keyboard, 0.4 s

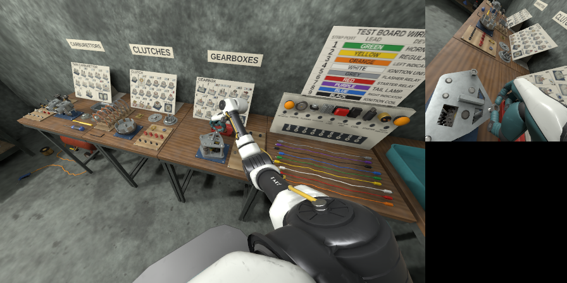R 27 562 630, 0 100 0, -82 0 57, 5, tips 18 32 106, 19 60 108, 6 45 63, -10 42 56, -22 41 51. Base. Head -29 46. Camera 688, 0 72 69, 100 0 0

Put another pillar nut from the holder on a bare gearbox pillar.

> f8 w1 x5 thumb 1 0 1 ring 0 1 -1
